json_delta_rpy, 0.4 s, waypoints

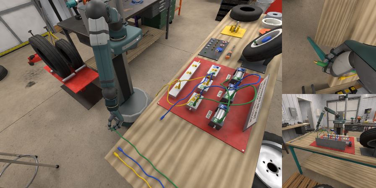R 426 -487 874, -8 -78 -62, 58 47 -66, 3, tips 14 36 124, 25 56 126, 6 53 125. Base. Camera 806 -578 1570, -45 44 -78, 77 63 -8

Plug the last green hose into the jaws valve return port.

{"arm": {"position": {"x": -8.0, "y": 4.1, "z": 102.6}, "rotation": {"roll": -0.8, "pitch": -1.3, "yaw": -0.9}, "grip": 0.00, "thumb": {"thumb_x": 4.2, "thumb_y": 25.9, "thumb_z": -11.0}, "index": {"index_x": -4.0, "index_y": -14.0, "index_z": -5.0}, "middle": {"middle_x": -0.9, "middle_y": -11.6, "middle_z": -6.0}}}
